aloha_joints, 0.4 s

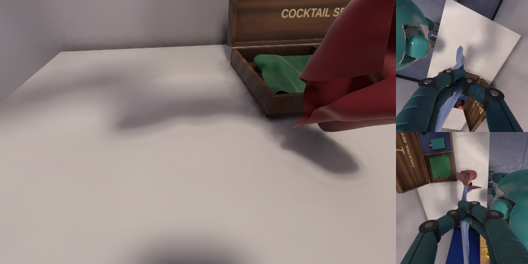R joints 144 73 -78 90 134 -115 -115, 323 -194 510, 11 8 -99, -99 6 -10, 0, tips 0 0 144, 12 1 146, -12 6 147. L joints 147 52 -78 81 134 -110 -91, 329 58 513, 10 -5 -99, 95 31 8, 0, tips 0 -2 143, 12 -2 145, -12 -5 148. Torso joints 481. Base. Head -9 41. Camera 191 -13 184, 74 -11 -66, -15 -99 0
[2.564, 0.906, -1.360, 1.406, 2.346, -1.922, -1.591, 0.00, 0.000, -0.002, 0.143, 0.012, -0.002, 0.145, -0.012, -0.005, 0.148, 2.518, 1.272, -1.360, 1.579, 2.338, -2.004, -2.009, 0.00, 0.000, 0.000, 0.144, 0.012, 0.001, 0.146, -0.012, 0.006, 0.147, 0.481, 0.000, 0.000, 0.000, -0.150, 0.720]

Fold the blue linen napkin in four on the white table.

[2.564, 0.907, -1.360, 1.406, 2.346, -1.922, -1.590, 0.00, 0.000, -0.022, 0.130, 0.012, 0.014, 0.137, -0.012, 0.017, 0.136, 2.518, 1.272, -1.361, 1.579, 2.337, -2.005, -2.008, 0.00, 0.000, 0.022, 0.130, 0.012, -0.017, 0.137, -0.012, -0.016, 0.137, 0.481, 0.000, 0.000, 0.000, -0.148, 0.719]
